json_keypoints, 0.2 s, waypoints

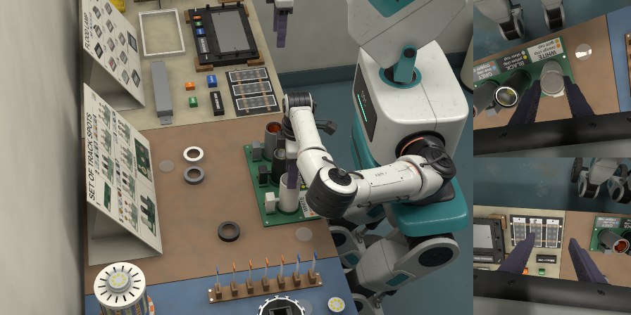R 310 -370 267, 0 0 -100, 0 100 0, 66. L 331 69 136, 0 0 -100, 9 100 0, 45. Base. Camera 571 1162 1422, -6 -67 -74, -100 9 0
{"right": {"points": [309.1, -370.0, 386.5, 309.5, -413.0, 266.5, 309.7, -326.7, 266.6]}, "left": {"points": [330.7, 69.3, 256.2, 333.6, 101.4, 136.2, 328.0, 36.9, 136.3]}, "base": [0.0, 0.0, 0.000]}

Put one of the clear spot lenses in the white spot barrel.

{"right": {"points": [309.4, -369.8, 386.3, 309.7, -412.8, 266.2, 310.0, -326.5, 266.4]}, "left": {"points": [331.5, 69.7, 255.1, 335.0, 107.8, 135.1, 328.4, 31.4, 135.2]}}
